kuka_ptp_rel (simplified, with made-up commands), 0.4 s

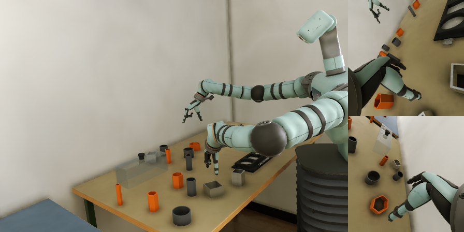R joints 74 51 -36 64 96 -81 16, 698 -268 168, 0 0 -100, 88 47 0, 61, tips 13 -11 103, 13 89 104, 5 37 63. L joints 73 60 -69 104 88 -52 21, 535 115 57, 0 0 -100, -58 82 0, 47, tips 13 2 104, 13 -80 105, 5 -37 63. Torso joints 179. Base. Camera 342 1154 507, 30 -93 -20, -95 -29 -8

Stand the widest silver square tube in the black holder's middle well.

R: GRIP(60.9)
L: PTP_REL {A1 1.32, A2 0.89, A3 0.39, A4 0.96, A5 1.63, A6 -1.24, A7 0.69}
L: GRIP(47.1)
